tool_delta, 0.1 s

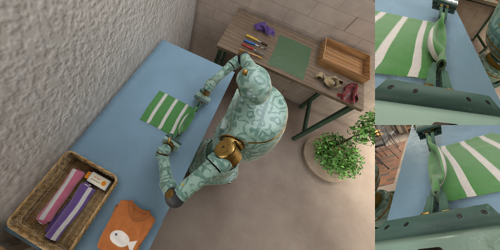R 195 1126 660, -44 50 -75, -87 -2 50, 7. L 74 1128 454, 46 49 74, 84 2 -54, 8. Base. Camera 1148, 11 90 43, 99 -12 0

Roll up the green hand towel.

R508506495501503503497 L509496494501502499497 B500500500
